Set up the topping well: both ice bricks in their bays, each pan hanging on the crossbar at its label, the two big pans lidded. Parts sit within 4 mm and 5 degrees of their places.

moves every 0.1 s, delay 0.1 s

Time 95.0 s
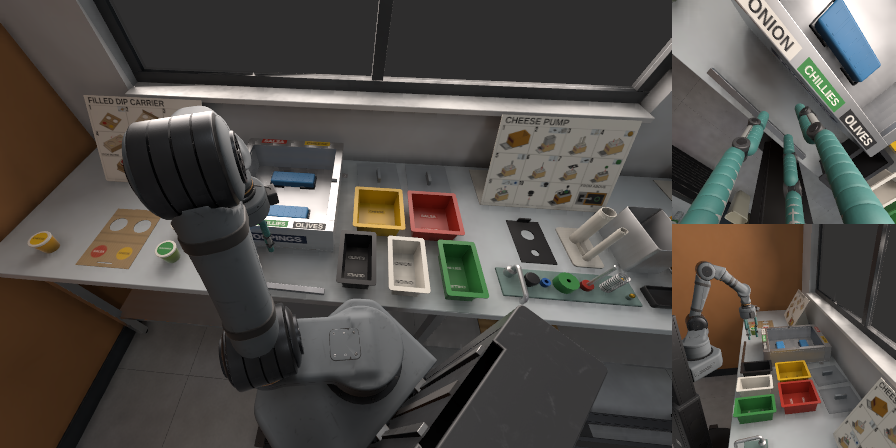C552 R451652352500600508511492599048e465544300 E458552

R499530467
R499523476
R499515485499500500500
hold
R500501499
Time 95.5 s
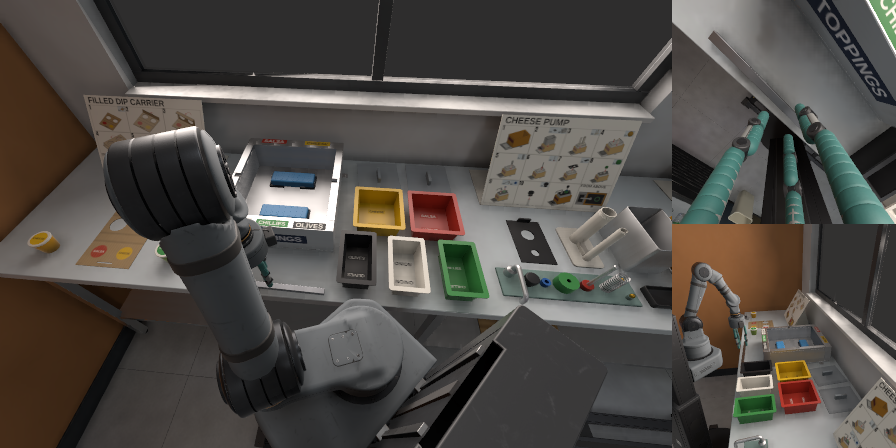C552 R450666336501600507512493599048e463545297 E458552

hold
hold
R495509495500499500500
R491519491
R491526492500499500500
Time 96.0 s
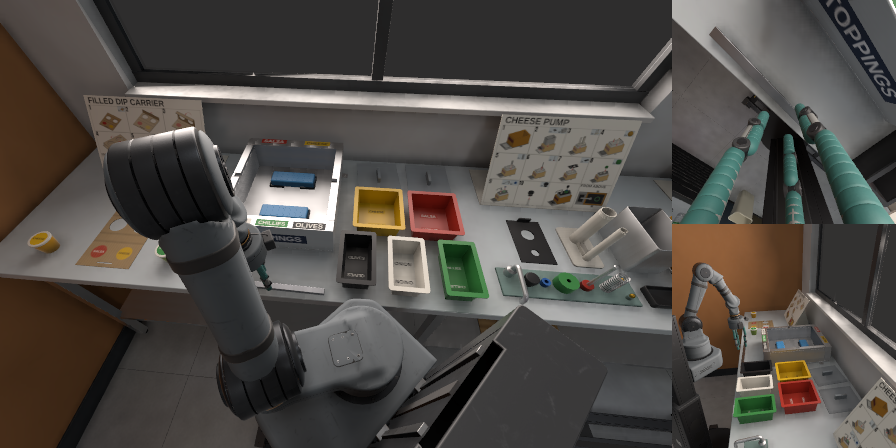C552 R449669334501600507512493599048e462546298 E458552

R494528496
R497523498500499500500
R499516500
R500508501
R500507499500500500460
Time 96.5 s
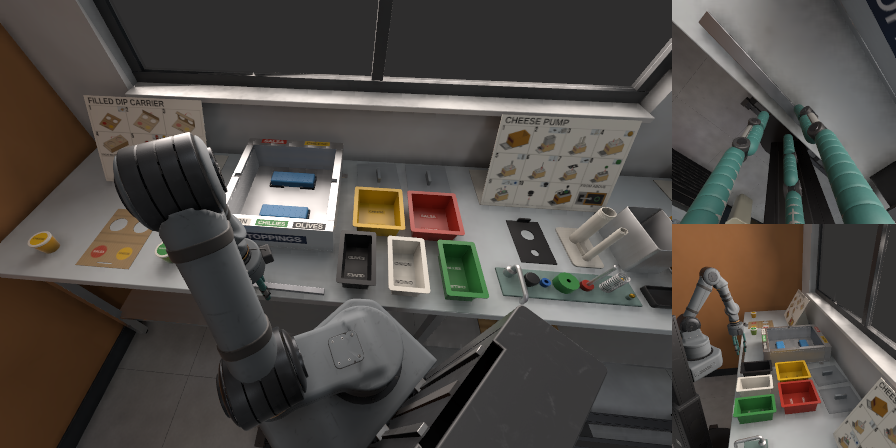C552 R446679334501600508510492599048e456552305 E458552

R500506498499500500460
R500506497498500500460
R500506495497500500460
R500506495497500500464
hold
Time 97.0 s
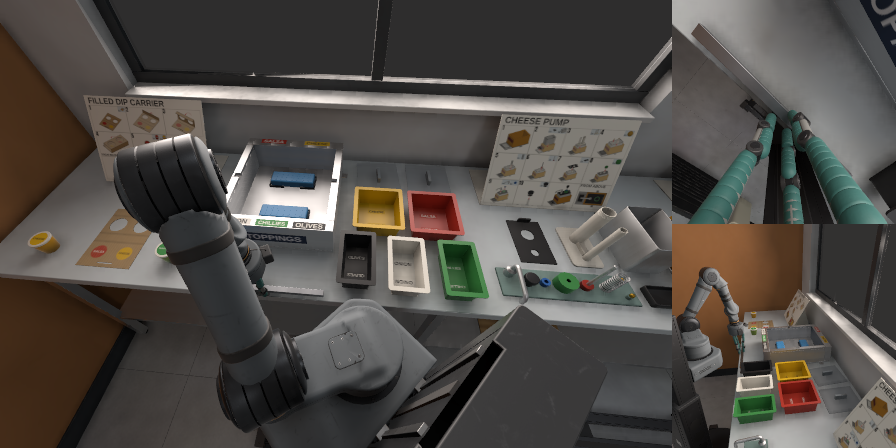C552 R446679334500600509510491599022e456552304 E458552

hold
hold
hold
hold
hold
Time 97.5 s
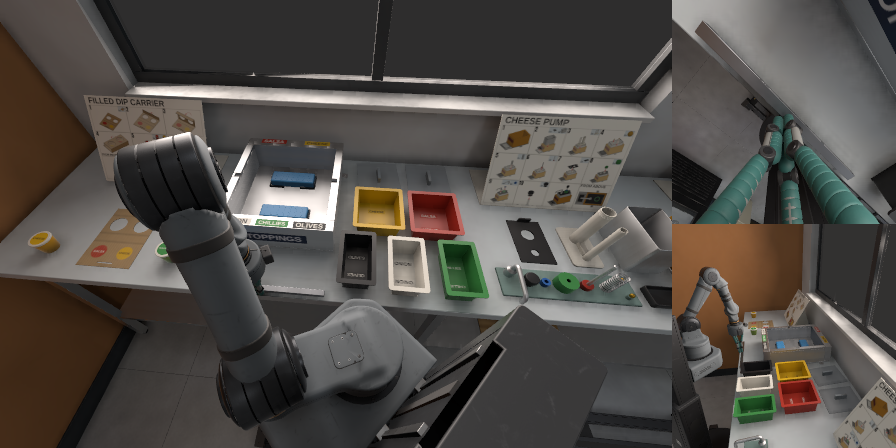C552 R446679333500600508510492599002e456552305 E458552

hold
R501495500
R503484500499500499540
R507480502500500500540
R511485502500501500540e511493489
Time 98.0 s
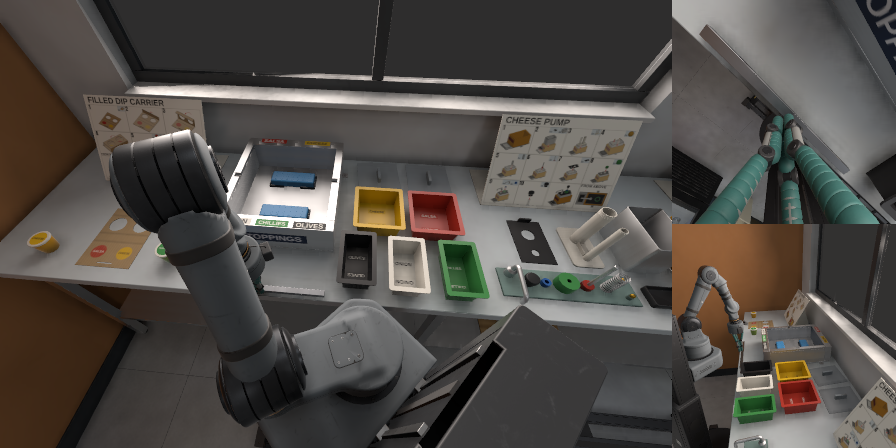C552 R448674333500600508510492599010e459549301 E458552

R508492502499501500539e508498492
Re503500497
hold
hold
hold
